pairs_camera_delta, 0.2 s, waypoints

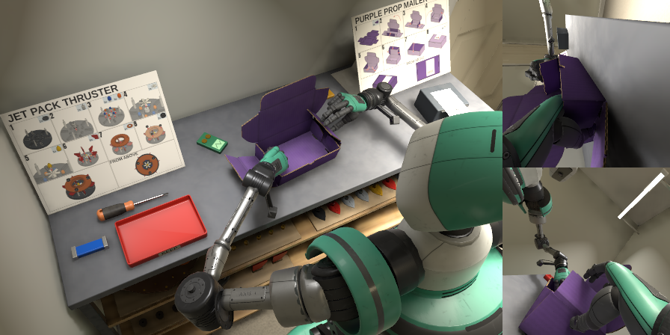R 235 -127 1281, -78 61 15, -35 -23 -91, 75, tips 15 1 125, 24 92 126, 7 91 125, -10 41 63, -22 39 57. L 46 -13 1292, -34 -13 93, -88 39 -27, 0, tips 14 -40 124, 23 -52 124, 6 -51 125, -10 -43 56, -22 -42 51. Base. Camera 1035, 1 -61 -79

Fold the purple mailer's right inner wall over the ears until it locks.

R: position x=-2 y=+2 z=+4 rotation rx=+1.4 ry=+2.5 rz=-1.3 grip=-18 thumb thumb_x=+0 thumb_y=+6 thumb_z=+0 index index_x=+0 index_y=-1 index_z=+0 middle middle_x=+0 middle_y=-1 middle_z=+0 ring ring_x=+0 ring_y=+0 ring_z=+0 little little_x=+0 little_y=+0 little_z=+0 | L: position x=-1 y=+4 z=+6 rotation rx=-0.5 ry=+0.0 rz=+0.1 thumb thumb_x=+6 thumb_y=-37 thumb_z=-21 index index_x=-4 index_y=+19 index_z=-10 middle middle_x=-1 middle_y=+16 middle_z=-10 ring ring_x=+0 ring_y=+1 ring_z=+0 little little_x=+1 little_y=+1 little_z=+1 | base forward=+0 left=+0 turn_left=+0.0
